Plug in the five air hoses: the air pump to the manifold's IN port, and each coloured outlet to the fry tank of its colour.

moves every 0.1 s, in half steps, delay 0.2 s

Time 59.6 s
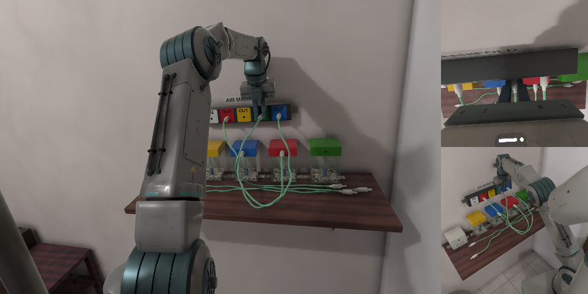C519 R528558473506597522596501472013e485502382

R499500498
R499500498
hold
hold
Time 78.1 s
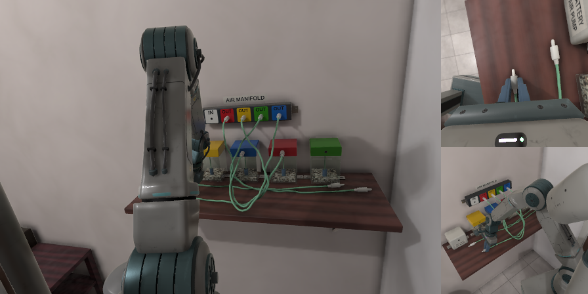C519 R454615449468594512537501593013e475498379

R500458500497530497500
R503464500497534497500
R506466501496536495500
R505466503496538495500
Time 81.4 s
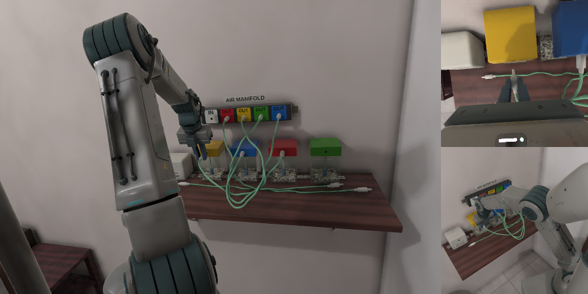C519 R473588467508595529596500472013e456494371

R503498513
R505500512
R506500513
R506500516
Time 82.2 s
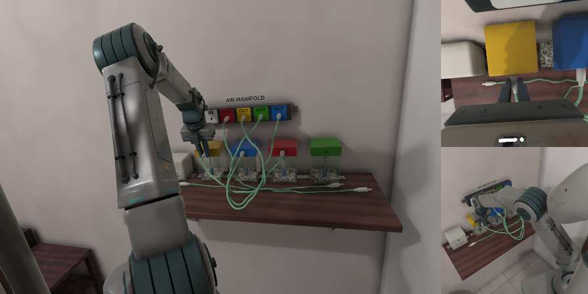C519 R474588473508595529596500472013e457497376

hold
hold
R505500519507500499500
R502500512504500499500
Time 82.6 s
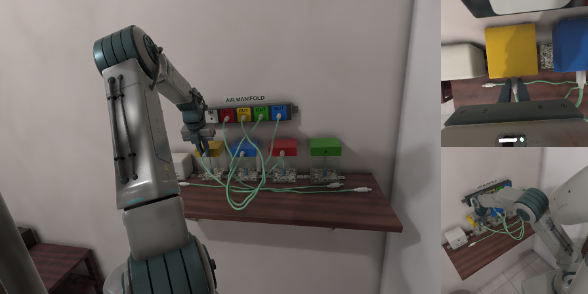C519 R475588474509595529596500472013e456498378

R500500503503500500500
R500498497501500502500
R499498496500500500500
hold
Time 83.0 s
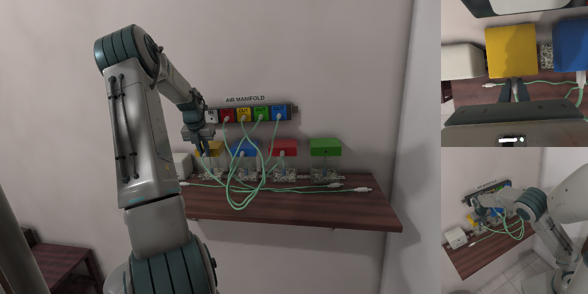C519 R475588474508595529596500472013e457497377

R502498496
hold
R502498496500500500512
hold
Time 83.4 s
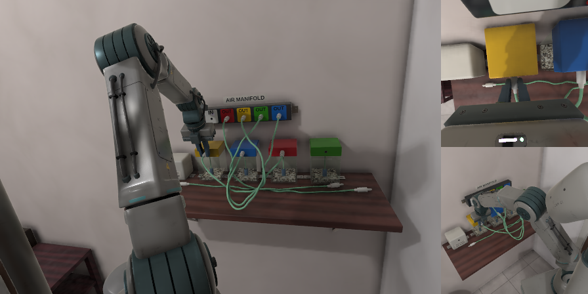C519 R475588474508595529596500472013e457497376

hold
hold
hold
hold
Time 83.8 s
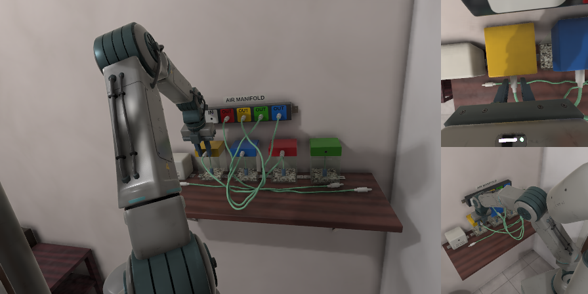C519 R475588474508595529596500472025e457497376

R498486491
R494472484
R486464477497490500500
R481468477494480499500
R479480484492470499500
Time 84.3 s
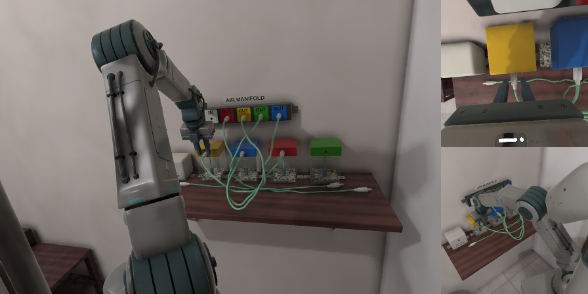C519 R474585472508595529596500472025e457495374

R477494491492466499500e503500500
R476502496492464499500
R475508498490462498500
R479512499490462498500
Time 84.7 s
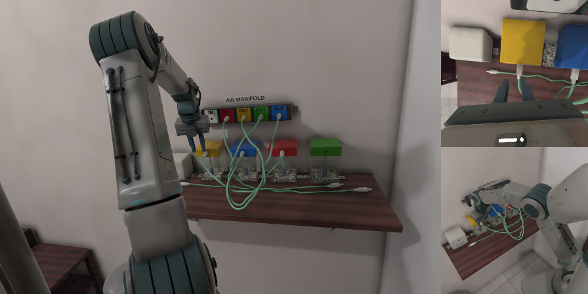C519 R470580468503597525600499492025e459493371

R477514504492462499500
R477514504492464499500
R480514504492464499500
R483516504492464499500
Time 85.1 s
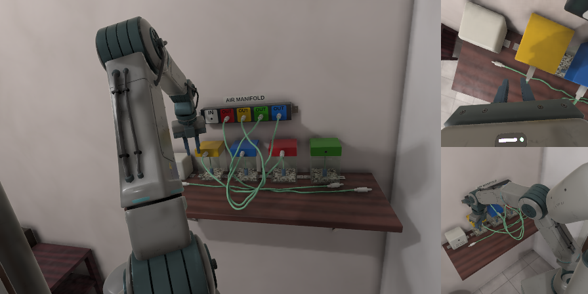C519 R464583468498598519598498521025e460495374

R480516504492462499500
R480516504496462495500
R481518505501464492500
R483518504504464492500
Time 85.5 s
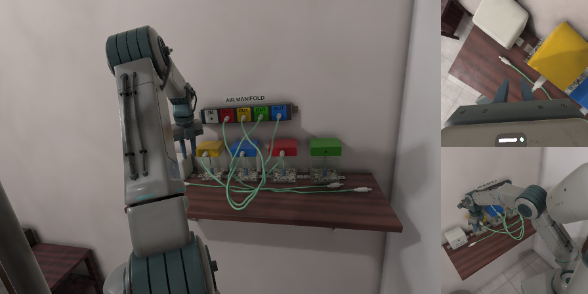C519 R460586469494599512588500547025e461498379

R483518504504462492500
R483518504504464492500
R482518507504464492500
R484520506504462492500
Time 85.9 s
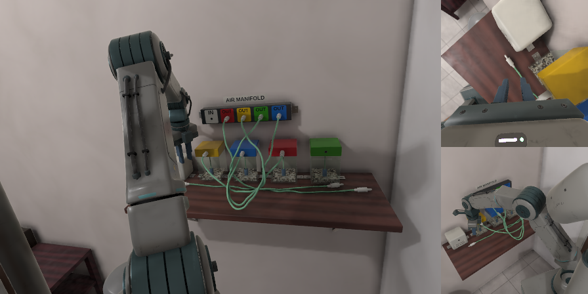C519 R456590470497599512572494569025e460500381

R485520504505464491500
R485520504504464492500
R485522504504464492500
R488530507503470495500e490510510
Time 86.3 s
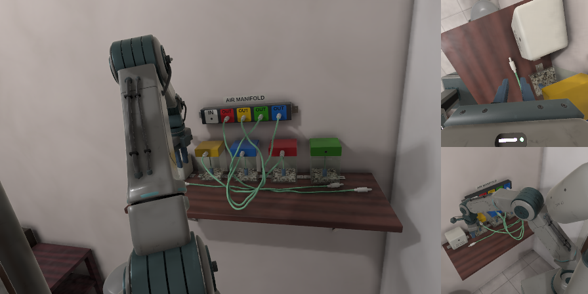C519 R453594471500599514550488586025e459501382

R489534506503478495500
R494534508502488496500
R497528505
R500516503
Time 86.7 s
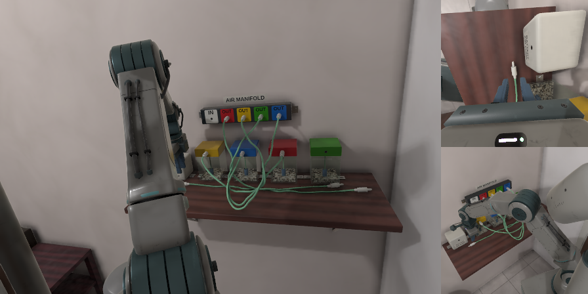C519 R450600473501599517528484594025e458503384

R500506500
hold
hold
hold
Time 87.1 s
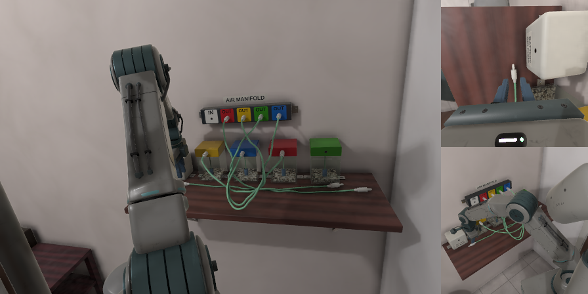C519 R449604473501599517527483595025e457505386

R501508502
R503520503
R501534504501498502500
R499540506
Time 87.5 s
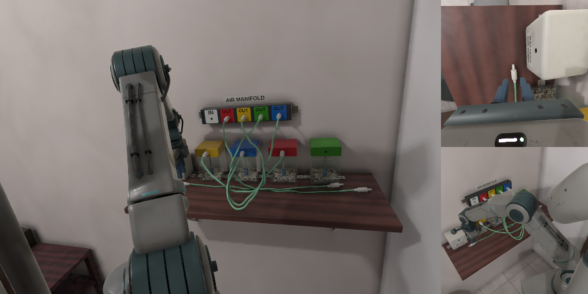C519 R449606474501599517527483595025e457505386

R502540506
R502536506
R501524504
R500514503
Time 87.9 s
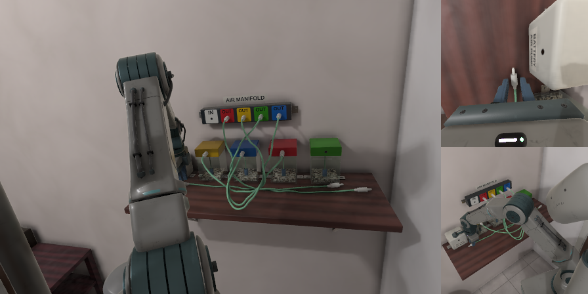C519 R450614475501598517526483595025e457508390

hold
hold
R500506500498500501475
hold
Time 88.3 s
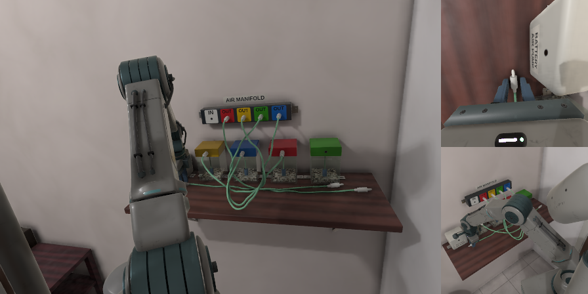C519 R450616475501598517526483595025e457510392

hold
hold
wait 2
R500490497
R499476493500502500500
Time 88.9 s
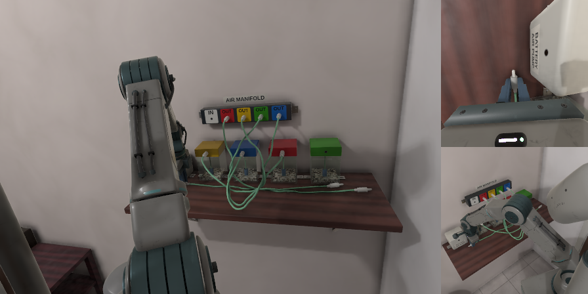C519 R450616475500599517526484595013e458510392

R498462491498510501500
R497460490497520503500
R496466493495528504500
R496470493493534504500
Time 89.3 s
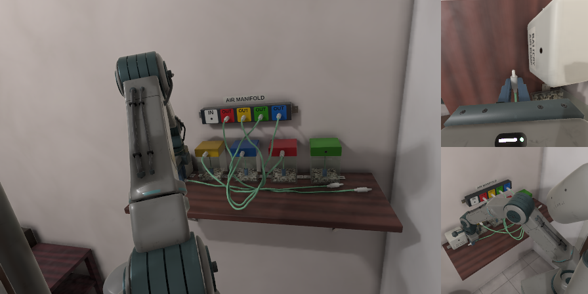C519 R449611474500599516531485594013e458508390

R495472494493536504500
R495474494494538505500
R494476492494536505500
R492476494493536504500
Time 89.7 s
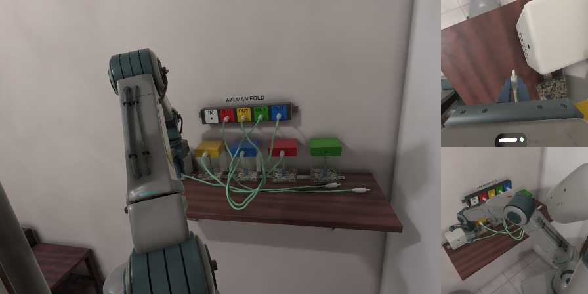C519 R448604473501599511554490583013e456506388

R489476493493536504500
R486478493494536505500
R484480493494536505500
R482482494494536505500e480504498
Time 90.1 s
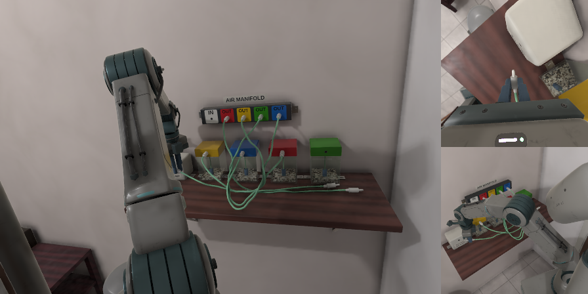C519 R446599471500600506575496566013e453506387

R479486494495536504500e478504495
R475490495498536501500e479502494
R476494496500538500500
R475498498500538500500
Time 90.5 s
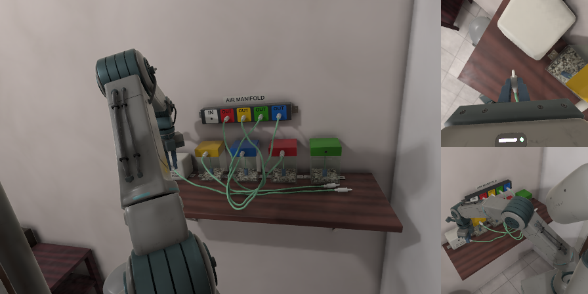C519 R442596470498600503590500543013e450506386

R473500499500536500500
R473502499500536500500
R476506502500538500500
R478510508500538500500
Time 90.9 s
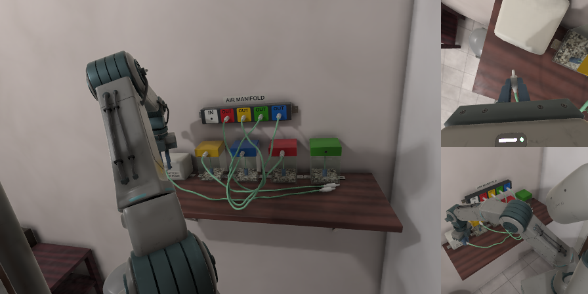C519 R436595470500600503599500517013e446507385

R485514513501536502500
R490518516501536502500
R497518515500534500500
R500516516500528500500
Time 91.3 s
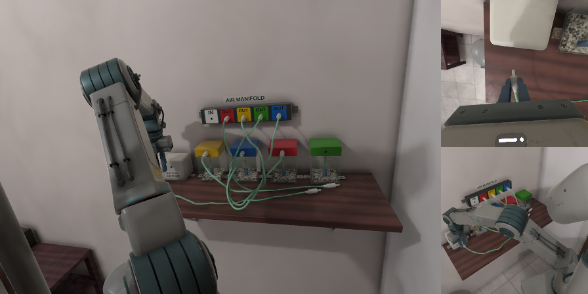C519 R432598471500600503599500489013e441510386

R503514516500516500500
R504514515
R503510510
R501504504
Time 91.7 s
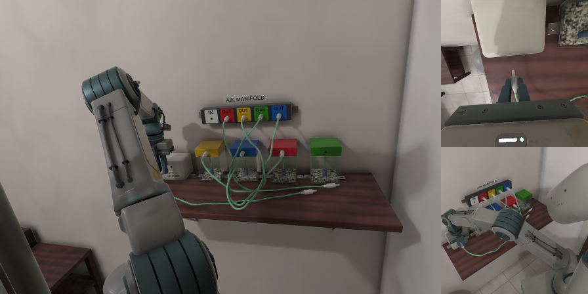C519 R432601475501600503596500472013e439514389

hold
hold
R505500506
R510500512
R512500518
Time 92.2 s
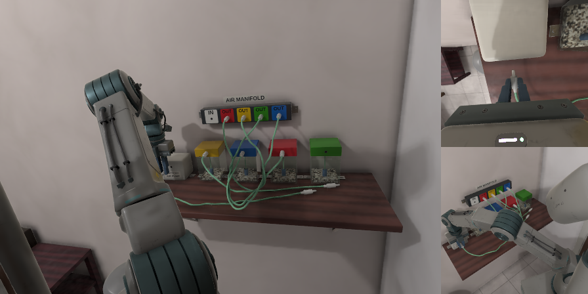C519 R433602476501600503596500472013e439516391

R509500521
R508498519
R507500515
R503500513
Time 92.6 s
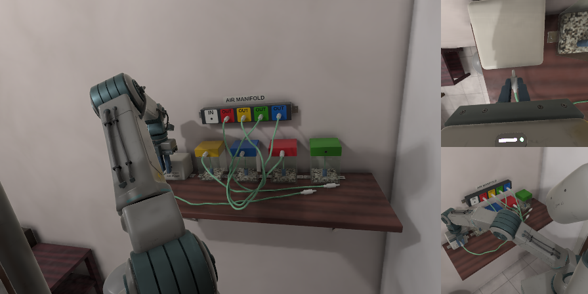C519 R435602480501600503596500472013e441518394

R503498513
R504498515503500500500
R505500519
R508502525504500499500
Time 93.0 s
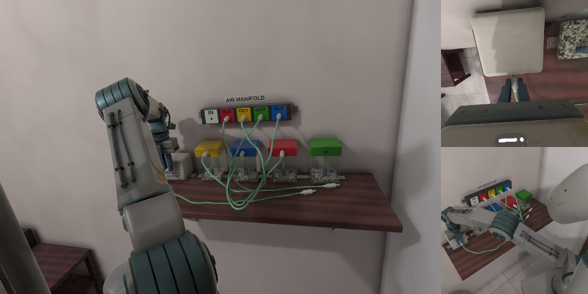C519 R436602482501600502596500472013e442521396

R509502529507500499500
R510502534509500498500
R508502535509500498500
R510502534
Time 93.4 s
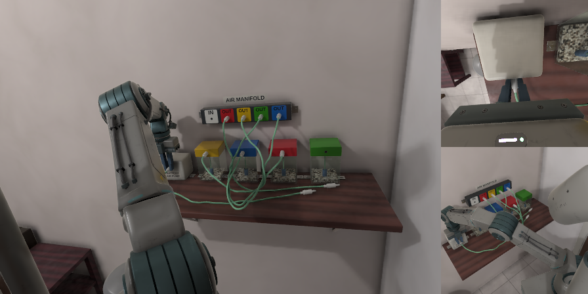C519 R436602485501600503596500472013e442523398

R510502534510500500500
hold
hold
R506502523508500501500
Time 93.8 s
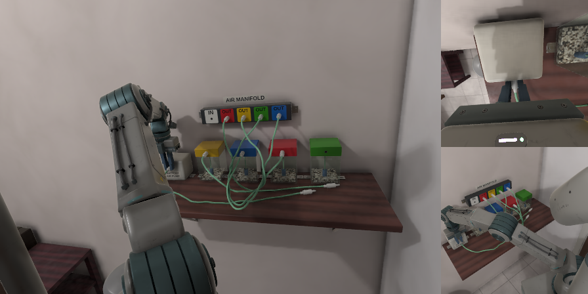C519 R436602485502600503596499472013e442524399

R504502515506500501500
R502500506503500500500
R502500499
R500500497500500500500
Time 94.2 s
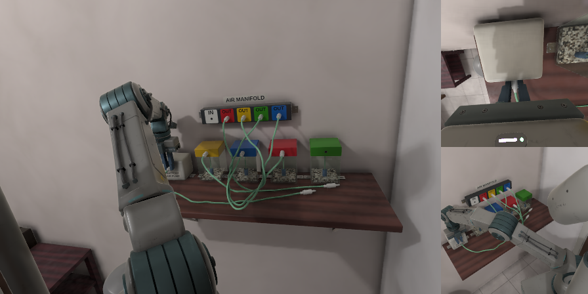C519 R436602485501600503596500472013e442523398

hold
hold
R502500499500500500512
hold
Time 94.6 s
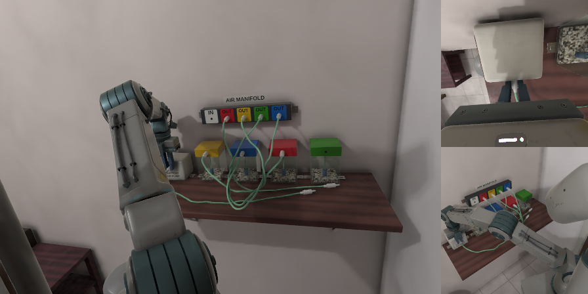C519 R436602485501600503596500472013e443522397

hold
hold
hold
hold
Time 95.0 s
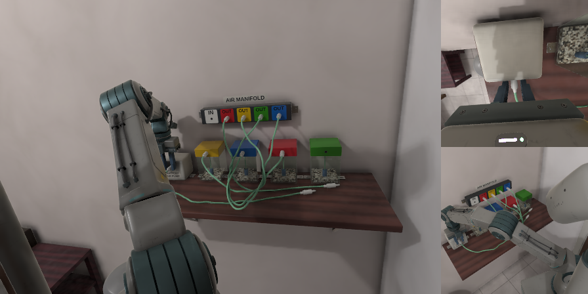C519 R436602485501600503596500473025e443522397

R498486491
R497468481500502500500
R509444467500506500500e495458465
R522428458500512500500
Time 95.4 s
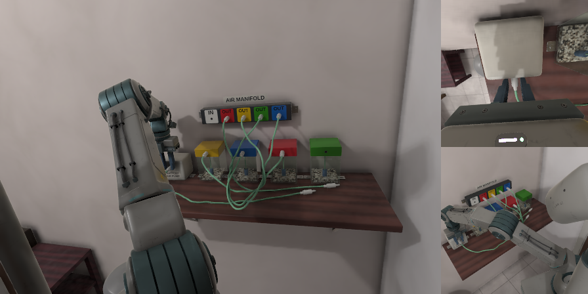C519 R436600484501600503596500473025e442521397

R540420454500516500500
R557422456500520500500
R568426460500522500500
R572430461499522498500
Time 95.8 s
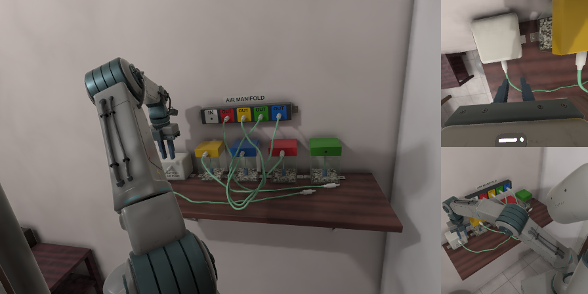C519 R442585475501600504593501464025e443510387

R576434463499522498500
R579436463500522500500
R582440464500520500500
R584444464500520500500
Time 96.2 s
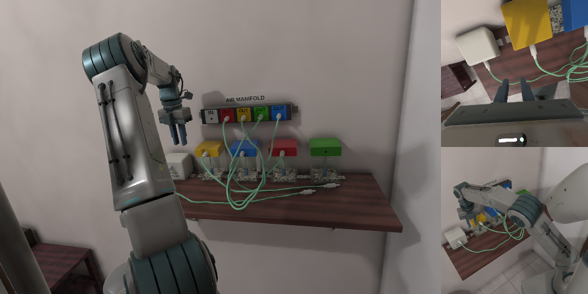C519 R457570467502600504586500449025e450500378

R588452466499522498500
R591460466499522498500
R596470465500520500500e524486482
R598478465500520500500
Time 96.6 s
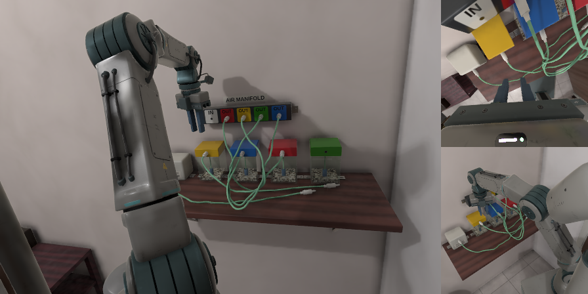C519 R476559459503600503577500436025e457494371

R601486468500522500500
R602494470500522500500
R602498470500522500500
R602498470502520499500
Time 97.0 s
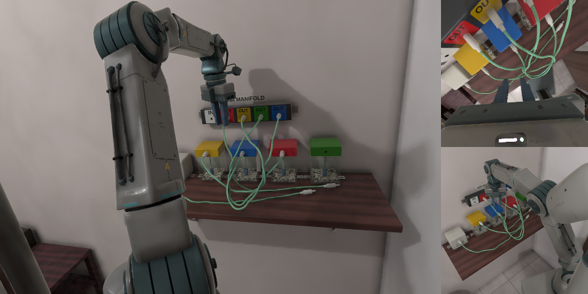C519 R497555452503600503565501424025e463491368

R602500470502520499500
R602502470503522500500
R602504470503522500500
R601510471503520500500
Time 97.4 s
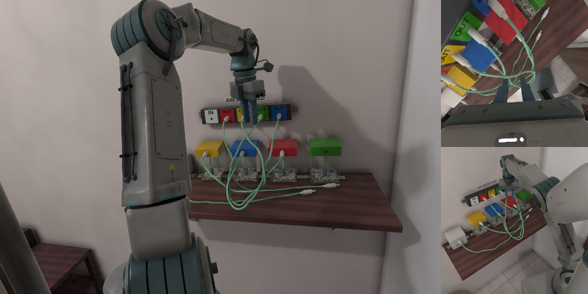C519 R519555445503600504553501415025e470491368

R598524471503520500500e529514523
R592540473502522499500
R577560477502522499500
R564578480503522500500
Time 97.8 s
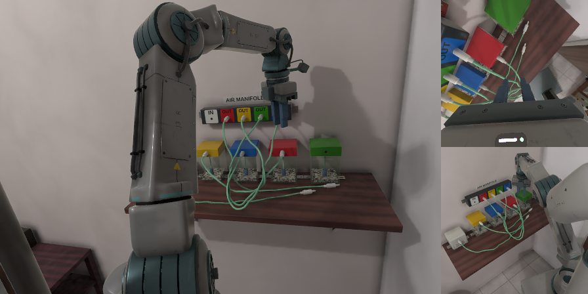C519 R541558439503600505539503408025e477493371

R547592485503520500500
R531598490503520497500
R522602495503522497500
R519602497503522500500
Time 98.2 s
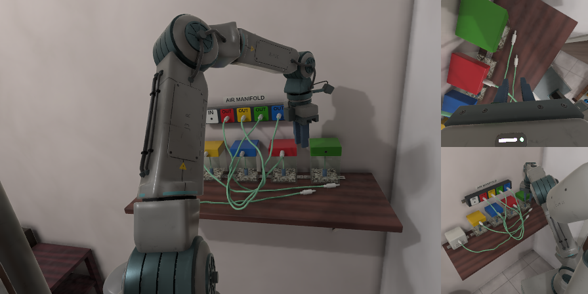C519 R553576435504600506523505403025e483497377

R513596500503516500500e511532538
R505586503502512499500
R500560503
R501536502500502500500
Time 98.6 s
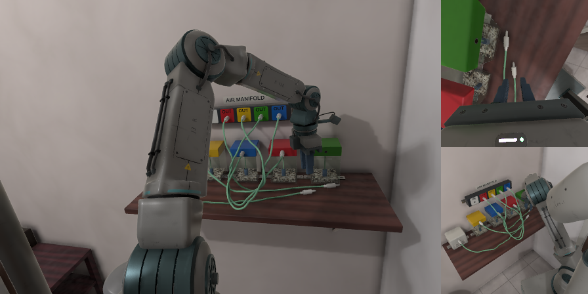C519 R557597434505600507510507401025e485503384

R500516500
R500506500
hold
R500500500
